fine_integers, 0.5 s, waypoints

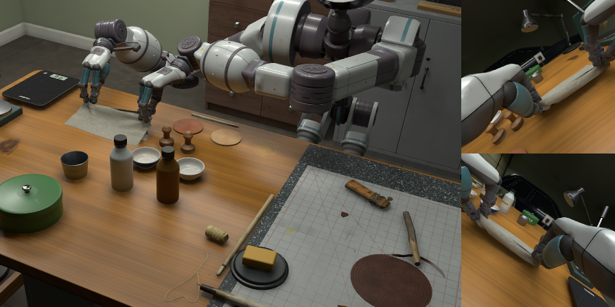R 593 -647 966, 47 8 -88, 87 15 47, 0, tips 20 54 153, 31 63 155, 5 64 155. L 606 -450 964, 45 -9 -89, -87 17 -46, 0, tips 17 -47 154, 25 -65 155, 6 -65 155. Camera 1947 360 1840, -78 -31 -54, -40 91 6
59309,-64657,96578,17901,21185,5333,0,2040,5378,15308,3112,6303,15456,466,6350,15496,60579,-44964,96374,-17722,21537,-5251,0,1738,-4687,15406,2542,-6538,15537,597,-6539,15527

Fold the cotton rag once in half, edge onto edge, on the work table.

55731,-64584,95060,17177,20444,6534,0,2439,7675,14335,2909,4851,14823,666,5519,15098,56902,-44880,94885,-17036,20665,-6440,0,2418,-7486,14354,2838,-4519,14763,660,-5686,15101
